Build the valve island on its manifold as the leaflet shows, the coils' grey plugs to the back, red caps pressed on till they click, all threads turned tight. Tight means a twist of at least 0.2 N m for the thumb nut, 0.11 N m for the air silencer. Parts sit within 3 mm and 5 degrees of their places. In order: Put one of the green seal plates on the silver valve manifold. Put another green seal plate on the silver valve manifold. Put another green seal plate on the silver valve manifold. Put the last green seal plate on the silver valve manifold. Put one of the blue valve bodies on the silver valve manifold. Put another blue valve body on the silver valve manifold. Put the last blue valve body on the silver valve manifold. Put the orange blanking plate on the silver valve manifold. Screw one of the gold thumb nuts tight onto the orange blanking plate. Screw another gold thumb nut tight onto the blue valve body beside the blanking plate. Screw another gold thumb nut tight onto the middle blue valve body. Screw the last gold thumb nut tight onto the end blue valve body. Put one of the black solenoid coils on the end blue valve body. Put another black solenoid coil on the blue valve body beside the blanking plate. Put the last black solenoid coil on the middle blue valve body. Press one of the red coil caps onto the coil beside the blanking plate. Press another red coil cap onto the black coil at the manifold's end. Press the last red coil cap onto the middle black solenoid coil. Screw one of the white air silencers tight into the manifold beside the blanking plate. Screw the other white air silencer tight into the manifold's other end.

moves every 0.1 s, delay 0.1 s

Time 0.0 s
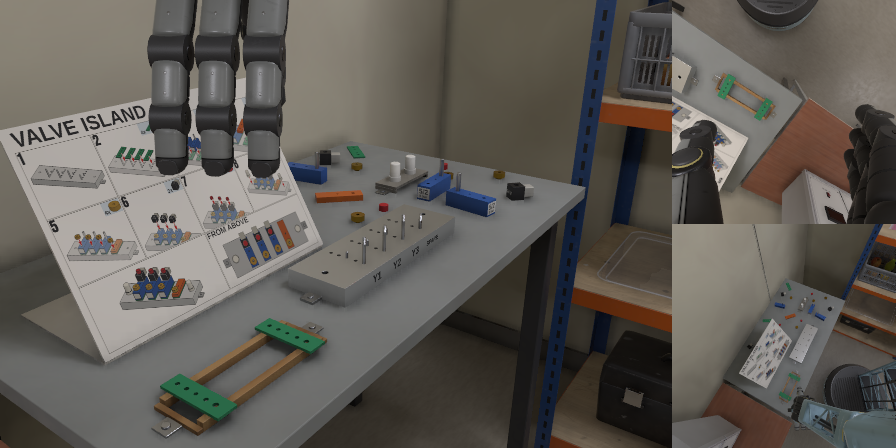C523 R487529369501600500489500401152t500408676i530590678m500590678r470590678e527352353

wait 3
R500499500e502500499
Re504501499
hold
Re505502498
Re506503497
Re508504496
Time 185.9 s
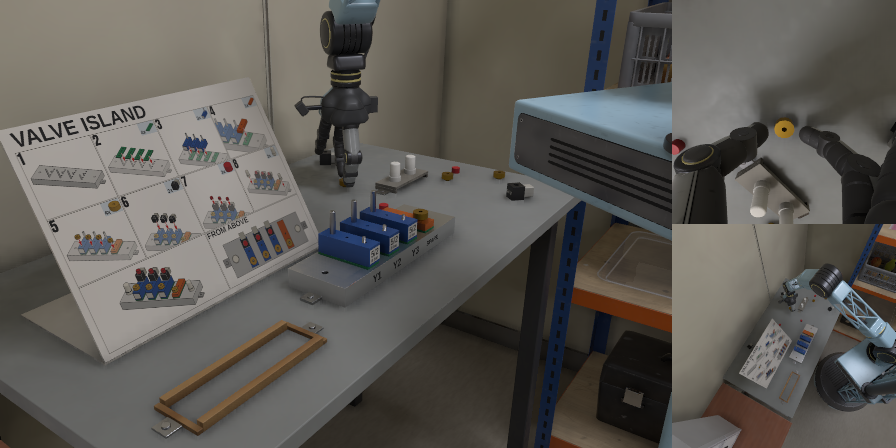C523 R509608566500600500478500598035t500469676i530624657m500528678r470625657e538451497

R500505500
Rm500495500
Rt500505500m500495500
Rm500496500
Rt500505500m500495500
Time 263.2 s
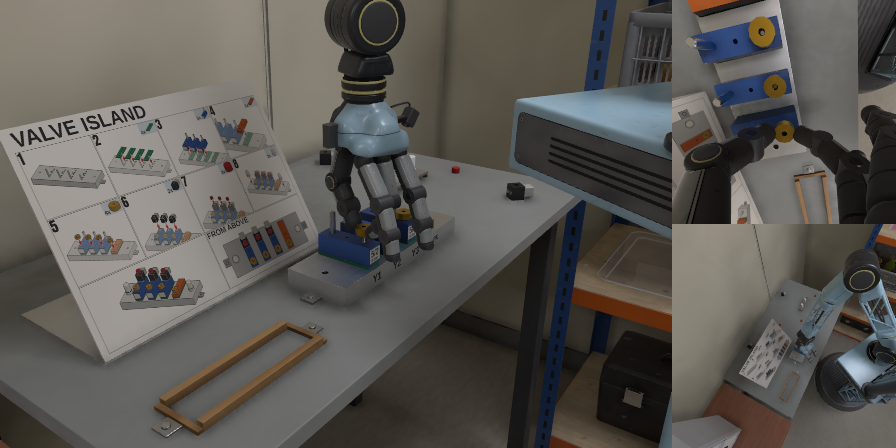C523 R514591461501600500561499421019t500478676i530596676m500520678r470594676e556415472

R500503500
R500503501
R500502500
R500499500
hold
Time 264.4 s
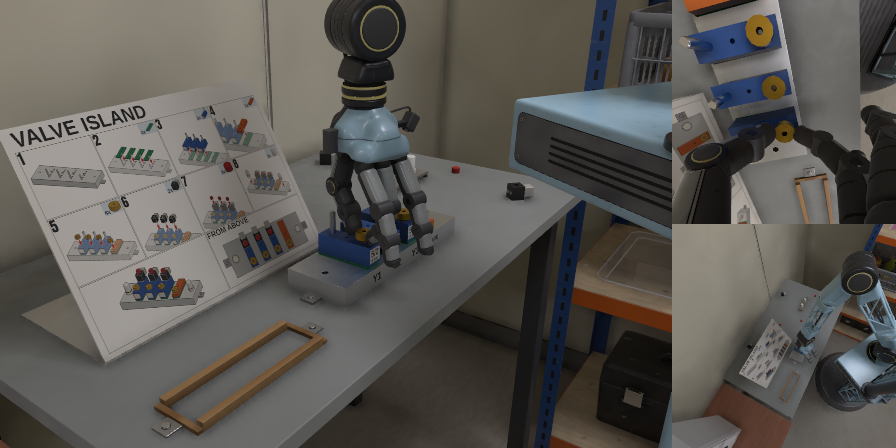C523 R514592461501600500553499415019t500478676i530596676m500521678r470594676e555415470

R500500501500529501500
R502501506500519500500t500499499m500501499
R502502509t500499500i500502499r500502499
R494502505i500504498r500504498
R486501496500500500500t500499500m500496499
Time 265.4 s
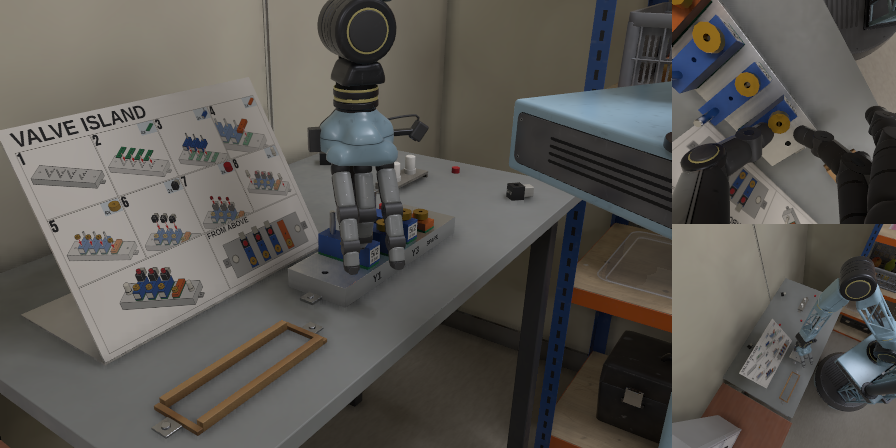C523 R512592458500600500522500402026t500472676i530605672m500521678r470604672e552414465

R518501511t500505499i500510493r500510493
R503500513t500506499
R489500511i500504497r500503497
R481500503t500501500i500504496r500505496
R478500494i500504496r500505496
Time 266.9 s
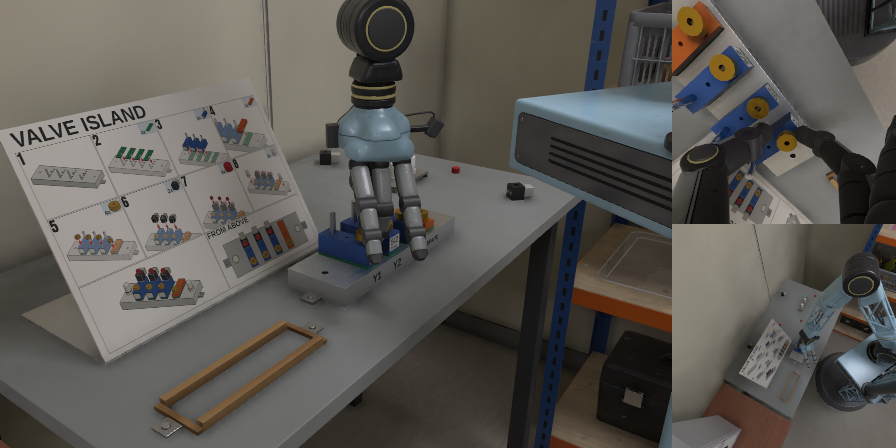C523 R515592463501600499522499402028t500475675i530623658m500527678r470624657e554415469

R485500488m500494499
R497500486m500494499
R513500490m500498500
R521499496
R521499506m500501500
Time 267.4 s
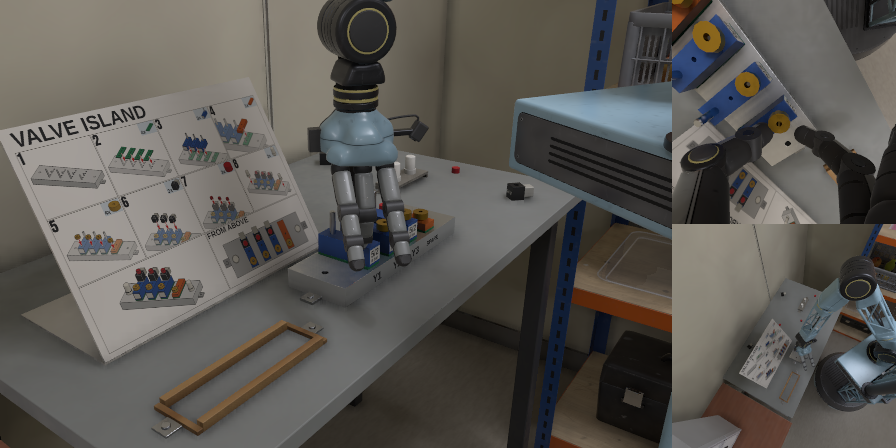C523 R513593459500600500522500402027t500472677i530623658m500522678r470625657e553414465

R517500511
R502500513t500506498
R490501511t500503499
R481500503
R479500495t500499500
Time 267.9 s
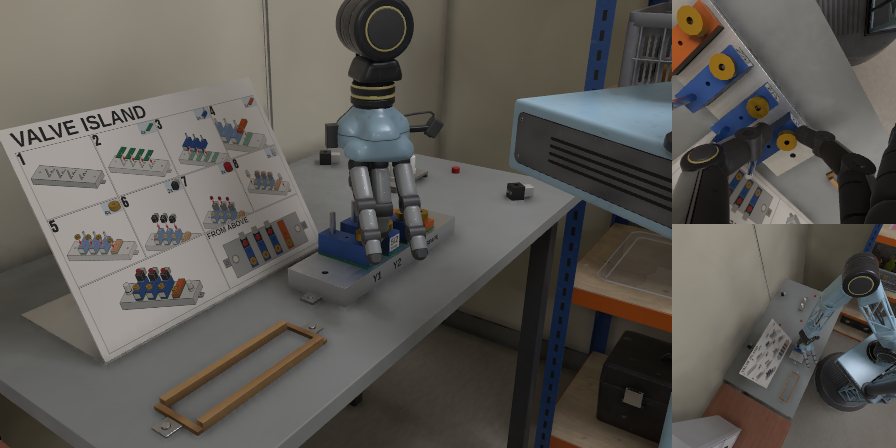C523 R515593463501600499522499402028t500475676i530623658m500526678r470625657e554415469

R485500488t500499500m500495499
R497500486m500494499
R512499489m500498500
R520499497
R521500506t500502500
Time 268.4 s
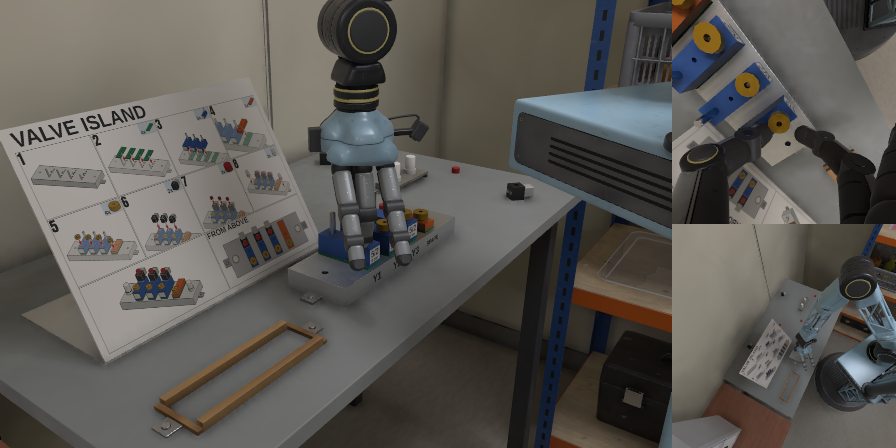C523 R513592458500600500522500402028t500471676i530623658m500522678r470625657e553414465

R517500512t500506499
R503500513t500507499e504501507
R489500511t500504499
R480501503t500501500
R478500495m500499500
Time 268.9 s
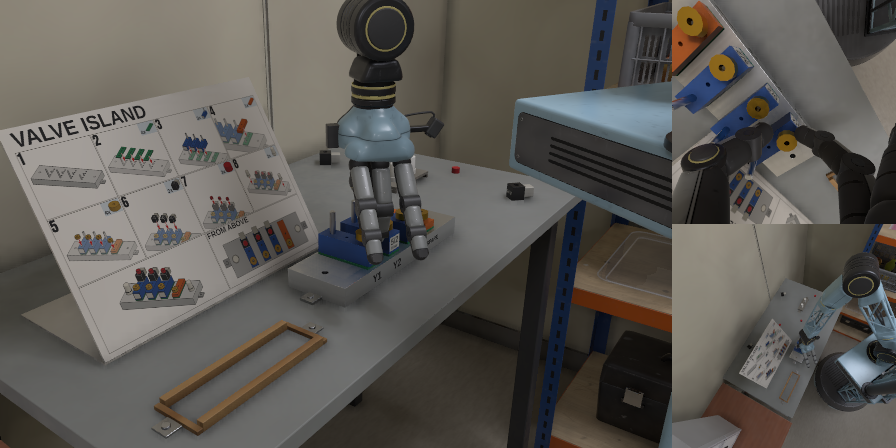C523 R515592463501600499522499402027t500476676i530623658m500526679r470625657e554415469

R486500489t500499500m500495499
R498500486m500495499
R512499489m500498499
R520499497
R521500506
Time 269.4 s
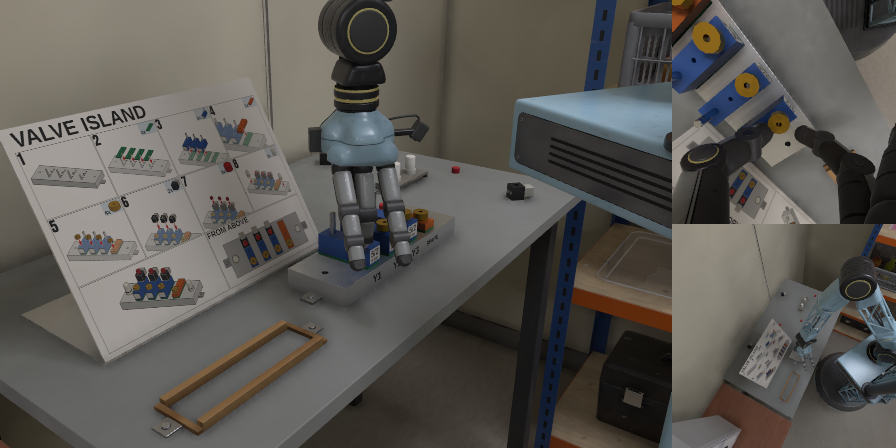C523 R513592458500600500522500402027t500471677i530623658m500522678r470625657e552414465

R518500511t500505499m500501500
R502500513t500506498
R489500512t500503499
R481501503t500501500
R479500494
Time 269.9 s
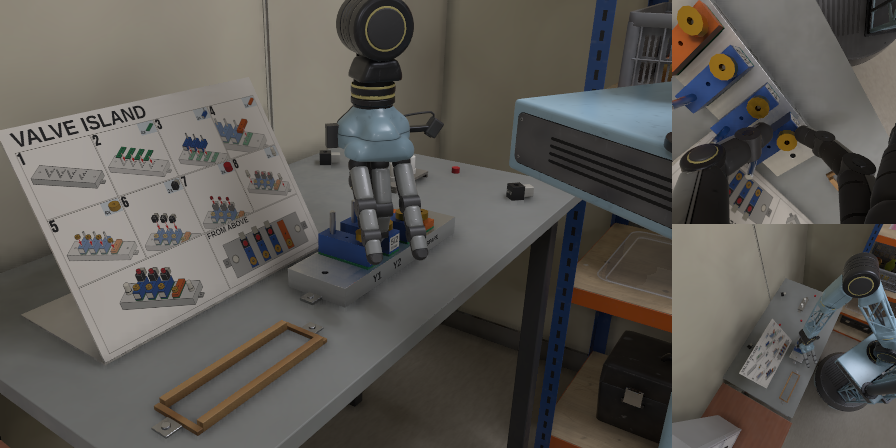C523 R515592463501600499522499402028t500475675i530623658m500527678r470625657e554415469

R485500488m500494499
R497500486m500494499
R512499490m500498500
R520499497
R521500506m500501500
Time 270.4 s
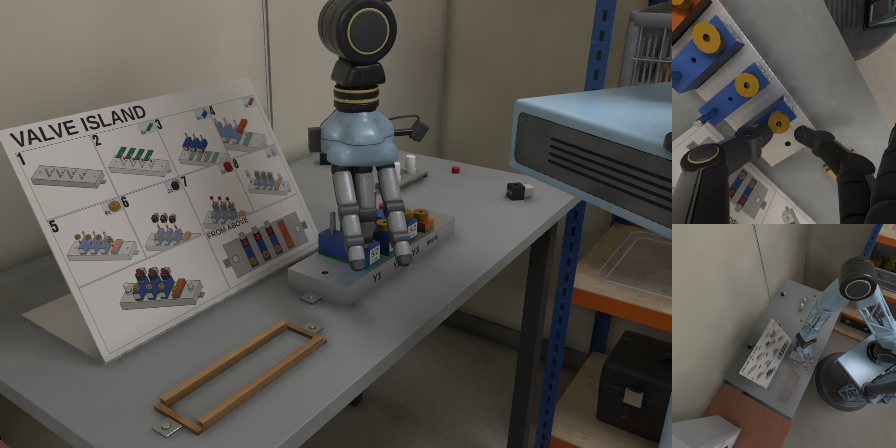C523 R513592459500600500522500402027t500472677i530623658m500522678r470625657e553414465

R517500511
R502500513t500506498
R490500511t500503499
R481500503t500501500
R479500494
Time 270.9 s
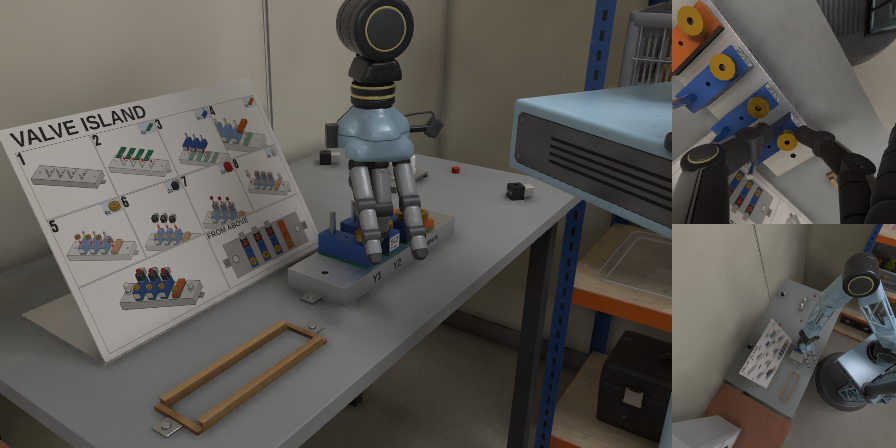C523 R515592463501600499522499402028t500475676i530623658m500526678r470625657e554415469

R485500488m500495499
R497500486m500494499
R512499490m500498500
R520500497
R519500505
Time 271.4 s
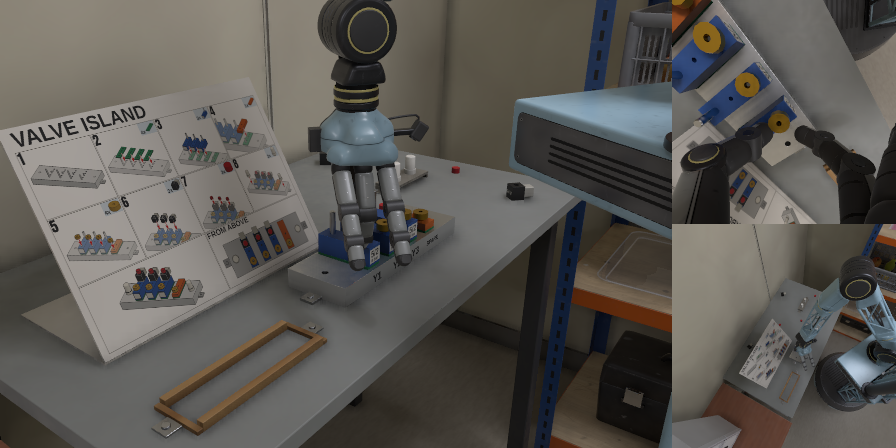C523 R513592459500600500522500402027t500472677i530623658m500522678r470625657e553414465

R514500509
R506500508t500506498
hold
Rt500501499
hold
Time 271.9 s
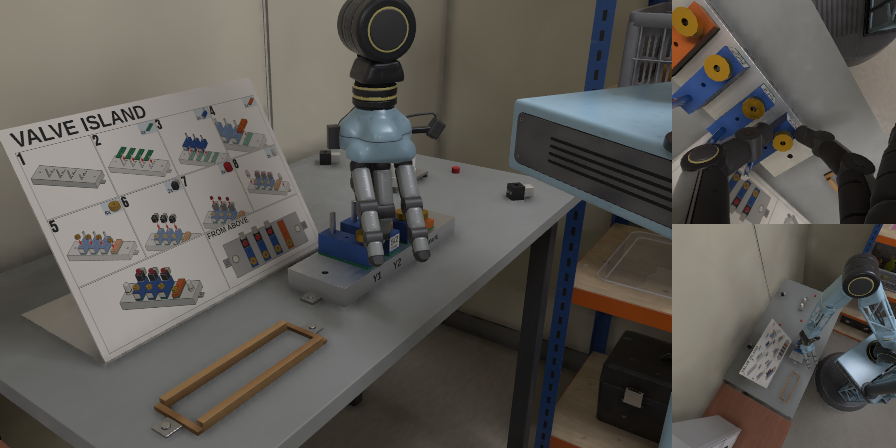C523 R517593461501600500522499402024t500476676i530623658m500523678r470625657e554414467

Rt500499500
R497500503
R493500507
R487500506
R481500499
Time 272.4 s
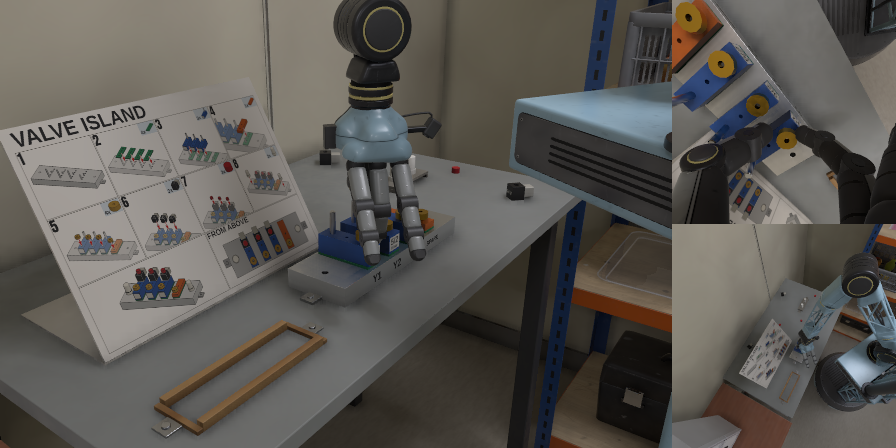C523 R515593463501600500522499402028t500475675i530623658m500527679r470625657e554415469

R482500492
R490500486m500494498
R506500487m500497499
R517499492m500499500
R521499502
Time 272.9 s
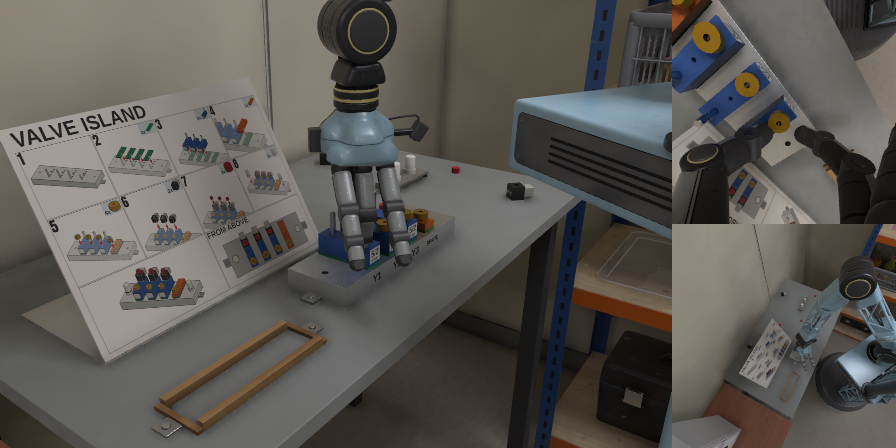C523 R512592458500600500522500402028t500471676i530623658m500522678r470625657e552414466

R521500510m500501500
R511500513t500506499
R495500513t500506499
R484501507t500502500
R479501498
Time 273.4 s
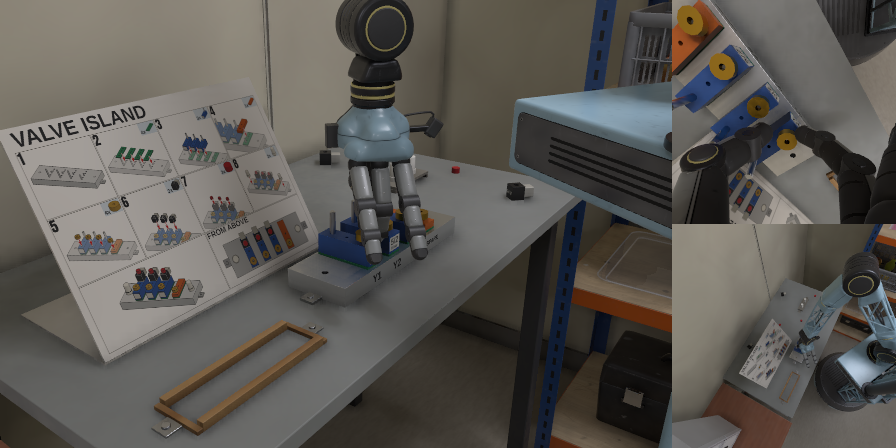C523 R515592463501600499522499402028t500475676i530623658m500527678r470625657e555415469

R481500491m500496499
R490500486m500494499
R506500487
R518499493m500499500
R521499502
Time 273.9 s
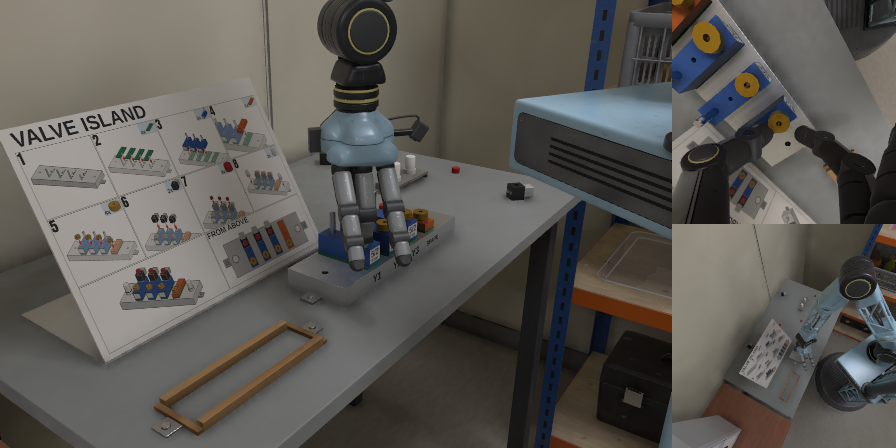C523 R513592458500600500522500402028t500471677i530623658m500522678r470625657e552414466

R521500510
R510500513t500506498
R495500513t500505498e502503509
R484500507t500502500
R479500498
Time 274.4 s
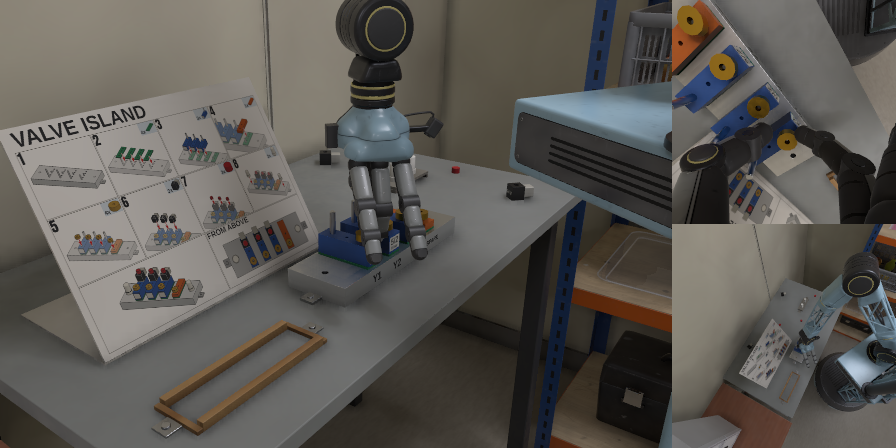C523 R515592463501600499522499402027t500475675i530623658m500526679r470625657e554414469

R481500491t500499501
R490500487m500494499
R505500487m500497500
R517499492m500499500
R521500502
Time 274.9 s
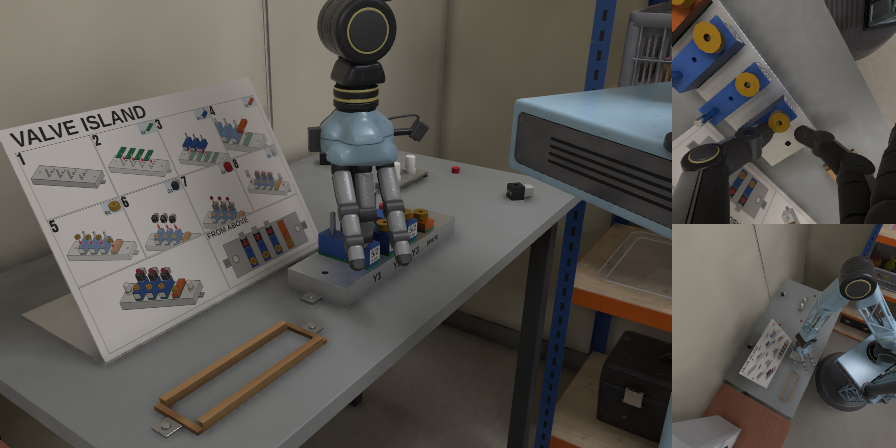C523 R512592458500600500522500402028t500471677i530623658m500522678r470625657e552414465

R521500510t500504499m500501500
R511500513t500506498
R495500513t500505498
R484501507t500502499
R478500498
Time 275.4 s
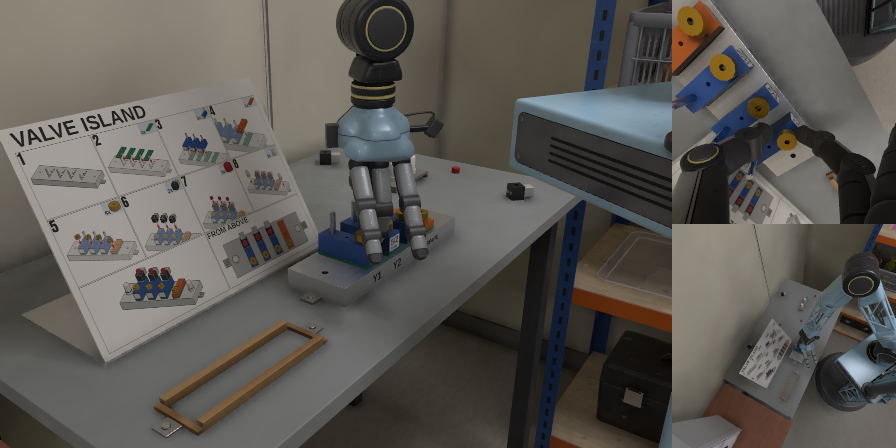C523 R515593463501600499522499402028t500475675i530623658m500527679r470625657e554415469

R481500491m500496499
R490500486t500500501m500494499
R506500487
R517499492m500499500
R521500502
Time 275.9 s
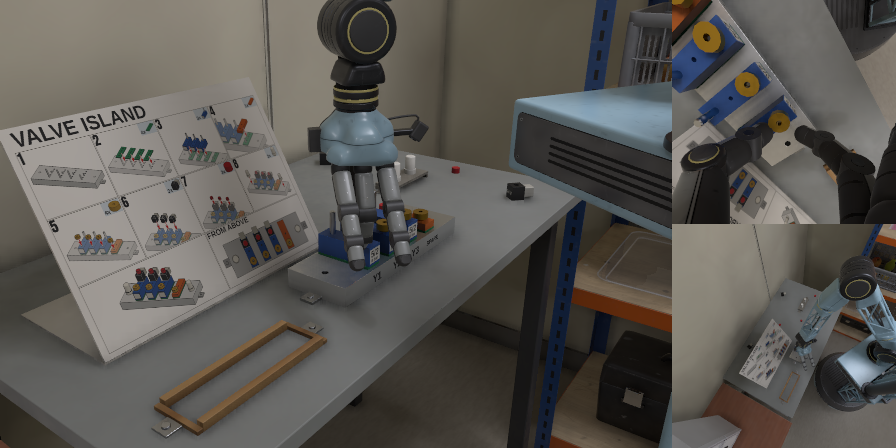C523 R512592458500600500522500402027t500472677i530623658m500522678r470625657e552414466

R521500510t500504499
R511500513t500506498
R496500513t500505498
R484501507t500502499
R478500498t500500499
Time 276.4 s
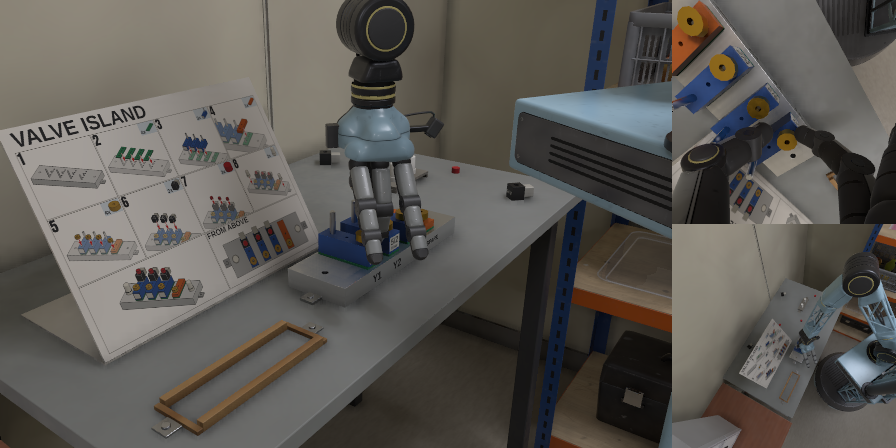C523 R515593463501600499522499402027t500475676i530623658m500526679r470625657e555415469

R481500491t500499500
R490500486m500494498
R505500487m500497499
R517499492m500499500
R521500502
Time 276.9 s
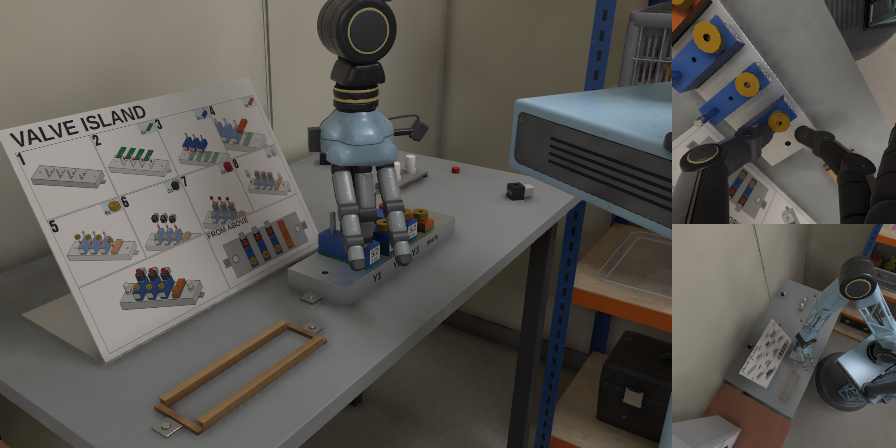C523 R512592458500600500522500402028t500471676i530623658m500523678r470625657e552414466

R521500510t500504499
R511500513t500507499
R495500513
R484501507t500502500
R479500499
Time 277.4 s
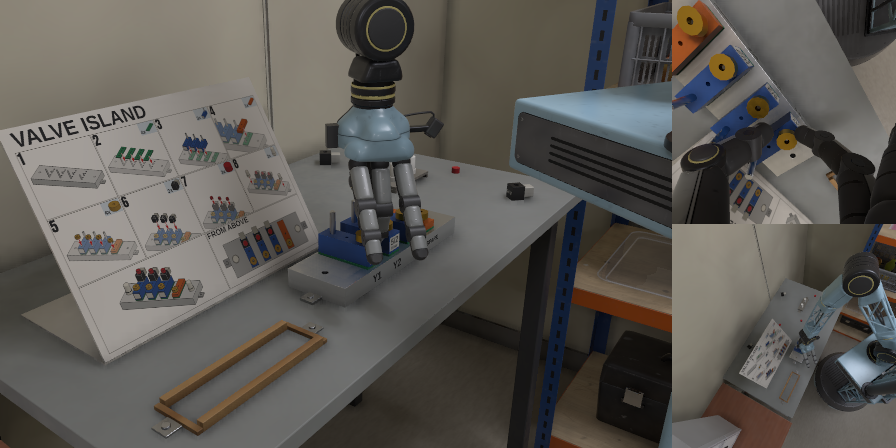C523 R515593463501600499522499402027t500476676i530623658m500526679r470625657e555415469

R481500491t500499500
R490500486
R505500487
R517499493
R521500502
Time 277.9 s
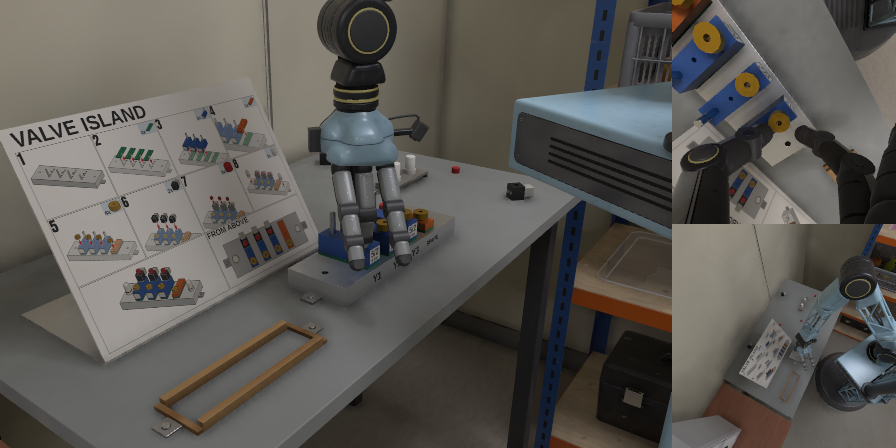C523 R513592458500600500522500402028t500471677i530623658m500523678r470625657e552414466

R521500509
R511500513t500506499
R495500513t500505499
R484501507t500502500
R479500499e492506500
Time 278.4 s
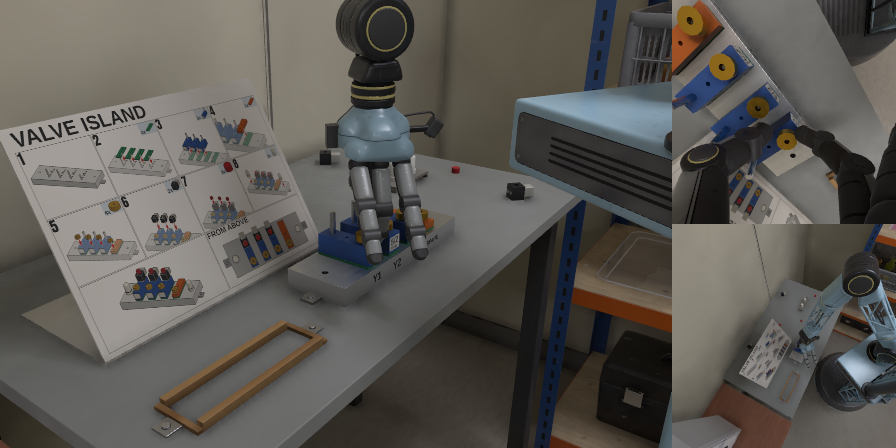C523 R515593463501600499522499402028t500475676i530623658m500526679r470625657e555415470

R481500491
R490500486
R505500487
R517499493
R521499502
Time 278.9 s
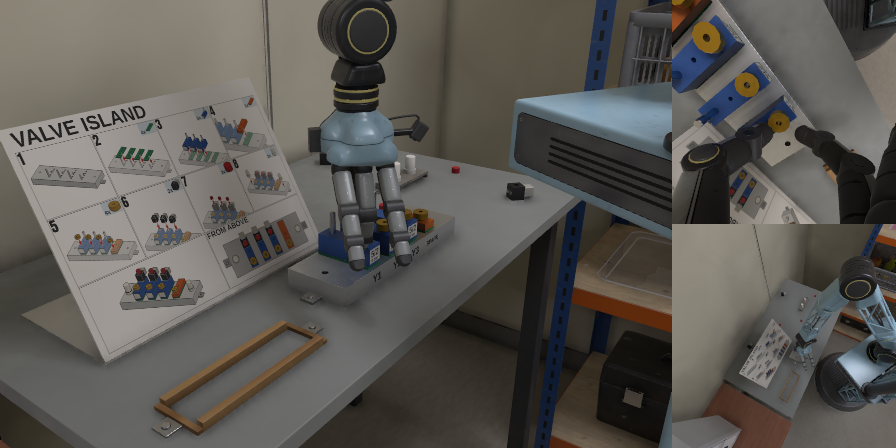C523 R512592458500600500522500402028t500472677i530623658m500523678r470625657e552414465

R521500509t500503499
R511500512t500506498
R495501513t500505498
R484501508t500502500
R478500499
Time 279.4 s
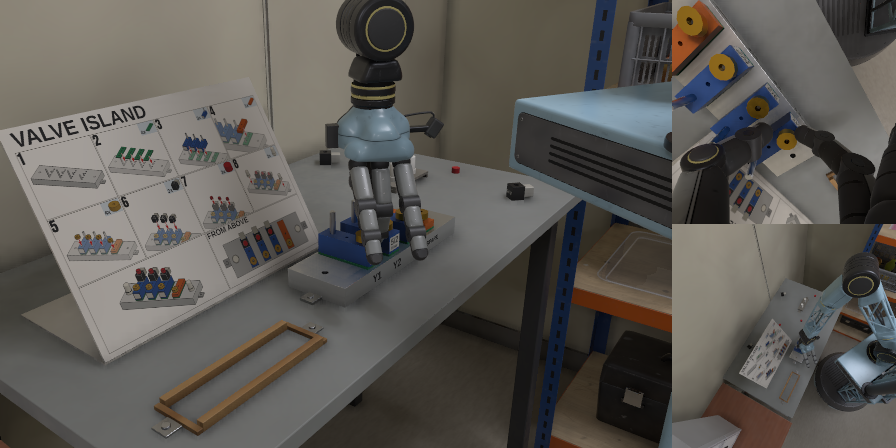C523 R515593463501600499522499402027t500475676i530623658m500526679r470625657e554415469

R481499491t500499500
R490500486m500494498
R506500487m500497499
R517499492
R519500502
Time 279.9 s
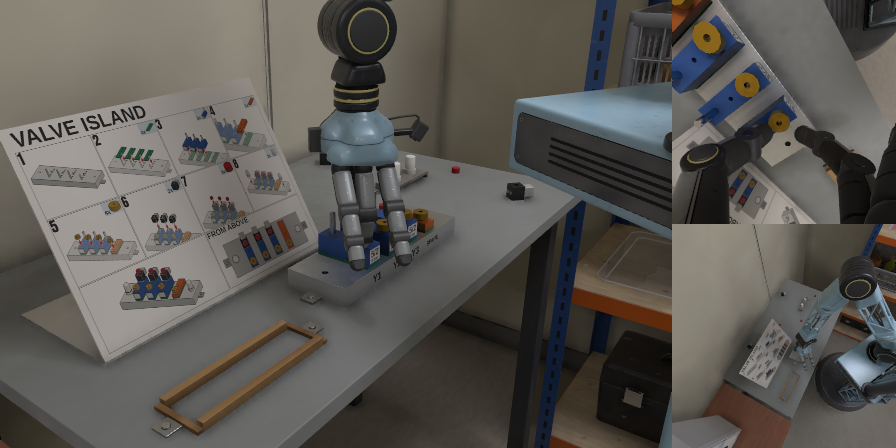C523 R513592458500600500522500402028t500471676i530623658m500523678r470625657e552414466

R517500509t500504499
R510501510t500506499m500501500
R503500506t500506499
Rt500502500
hold
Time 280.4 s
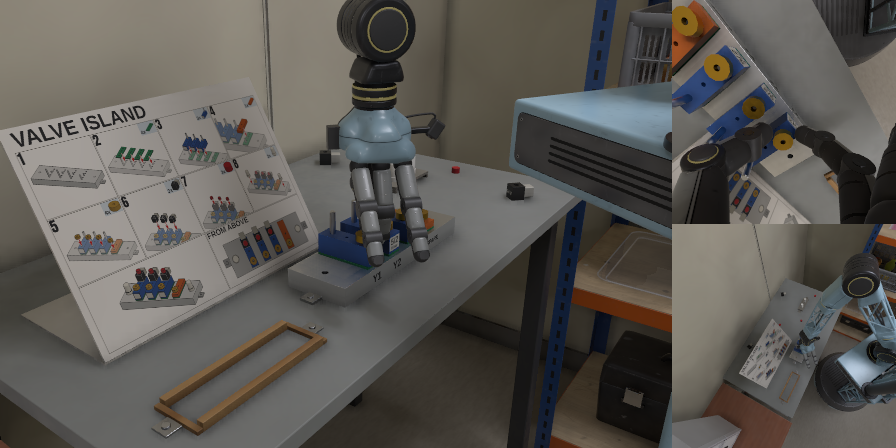C523 R517593461501600500522500402024t500476676i530623658m500523678r470625657e554414467

Rt500499500
R500500501
R496500505
R491500508
R484500503
R480500495m500497500
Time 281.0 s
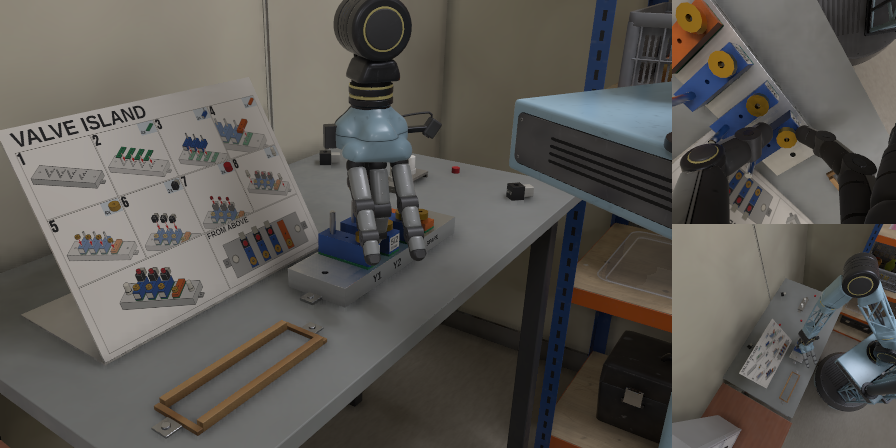C523 R515593463501600500522499402030t500475676i530623658m500528679r470625657e554415469

R486500488m500493499
R498500486m500494499
R513499490m500498499
R520499496500500500500
R521500506m500501500
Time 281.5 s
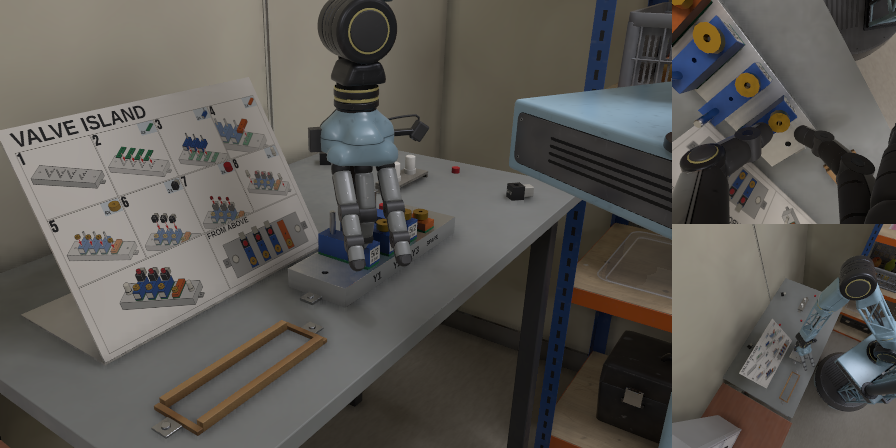C523 R513592458500600500522500402027t500471676i530623658m500522678r470625657e553414466

R517501512t500505499
R503500514t500507499
R489500511t500503499
R481500502t500501500
R478500494
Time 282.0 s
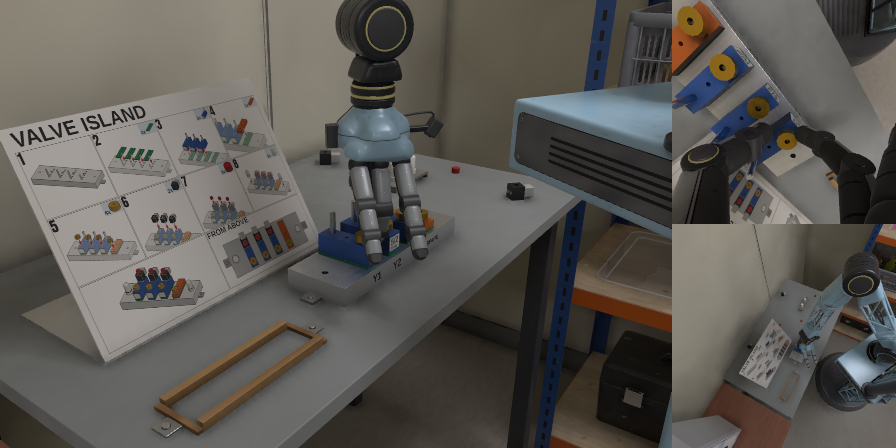C523 R515592463501600499522499402028t500475676i530623658m500527679r470625657e554415470

R485500488m500495499
R497500486m500494499
R512500490m500498500
R520499497
R519500506m500501500
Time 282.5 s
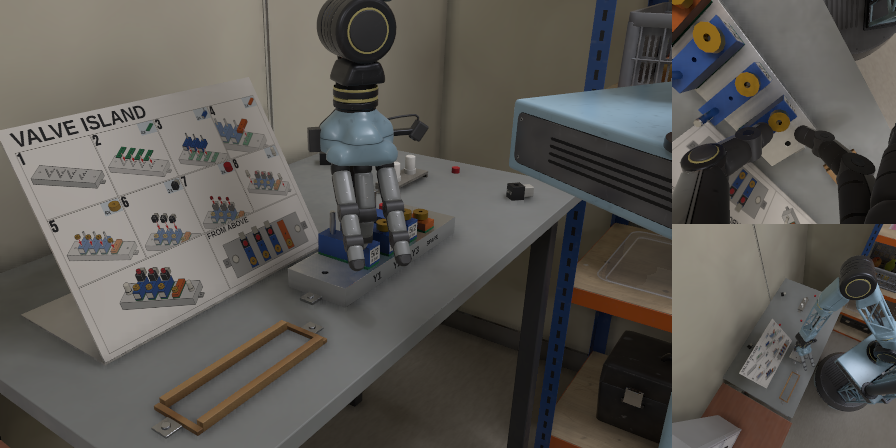C523 R512592458501600500522500402027t500472677i530623658m500522678r470625657e553414466

R514500510500499500500t500503499m500502500
R500500507500494500500t500504498
R490499502500487499500t500502499
R491499499500479499500
R496500500500475500500m500499500
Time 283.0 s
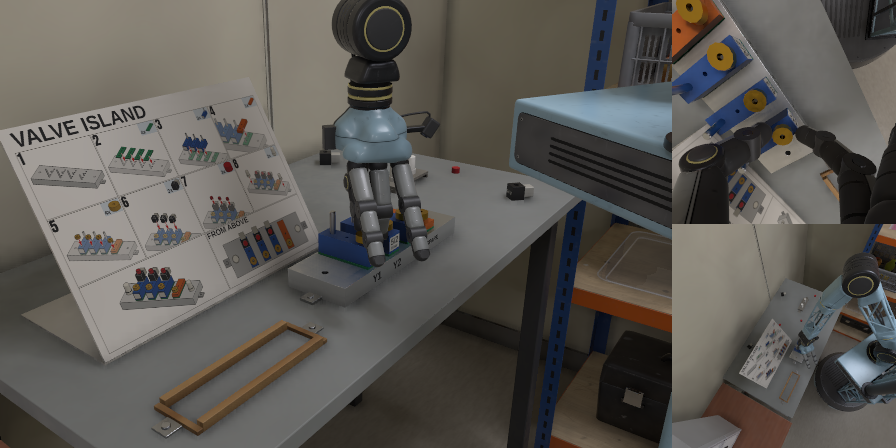C523 R514592461501600500534500406026t500474676i530623658m500524678r470625657e555415470

R500501500499476500500
R500502500499482500500
R500502500500490500500
hold
hold
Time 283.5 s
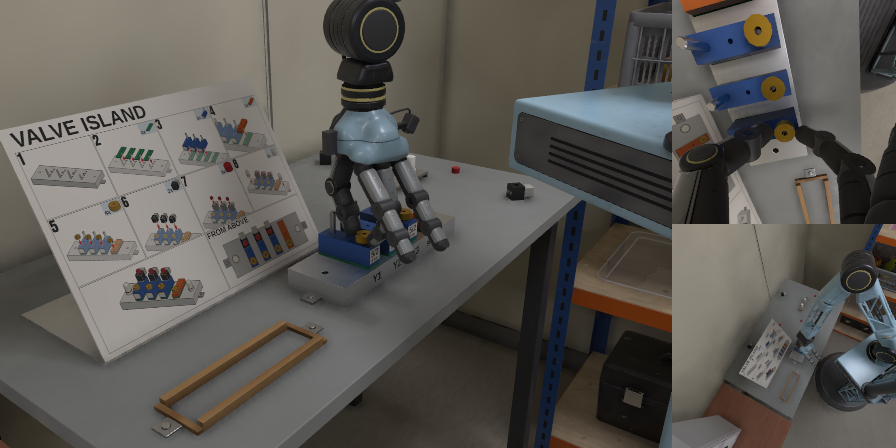C523 R514593461501600500561499421026t500474676i530623658m500523678r470625657e556416474

hold
Rt500501500m500498500
R500500499500501501500t500504500m500495500
Rm500495500
R500500500500502500500t500504501m500500499
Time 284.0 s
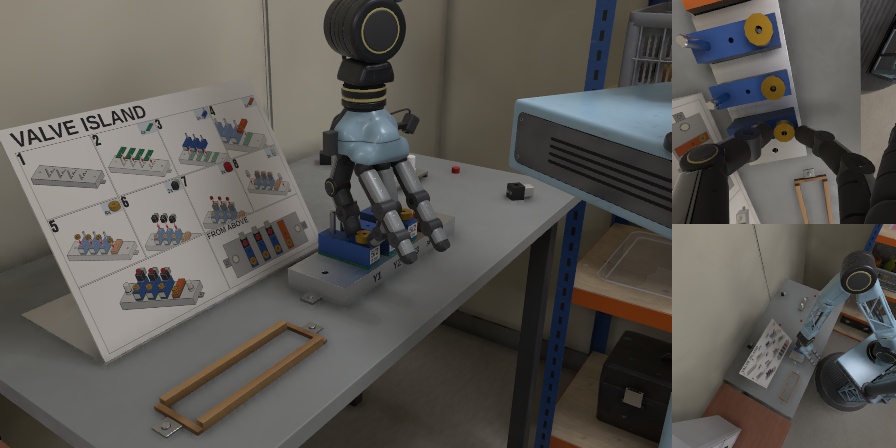C523 R514593461501600500560500420023t500476676i530623658m500522678r470625657e555416473

R500501501500507500500t500510496i500499500m500483493r500498502
R500502500500513500500t500521491i500496503m500467484r500495504
R501501500500523500500t500528485i500493506m500454474r500492507e493497485
R501501500500532500500i500494505m500456475r500492506
R502500500500537500500t500528486i500495504m500456475r500492506
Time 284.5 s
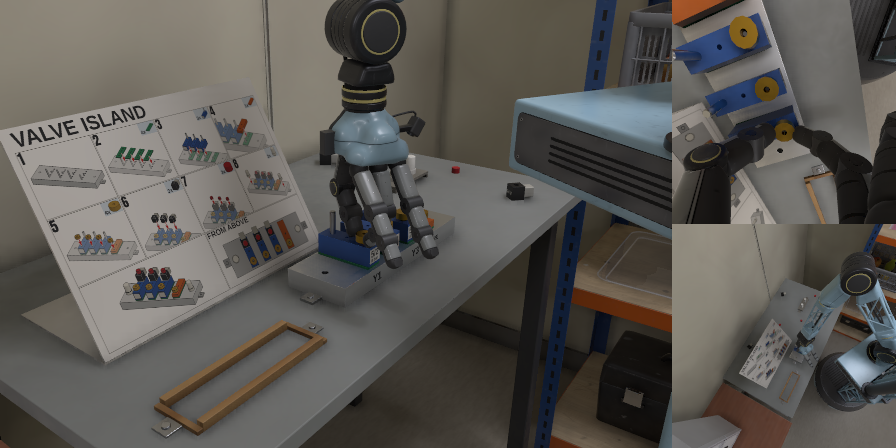C523 R514593461500600500540500408017t500479675i530615665m500519677r470619662e553415468

R502500500500537500500i500495503r500492506
R502500500500532500500i500495503m500457476r500492505
R502500499500527500500i500497502r500492505
R502500499500523500500i500494504r500493504
R502500499500521499500r500493504
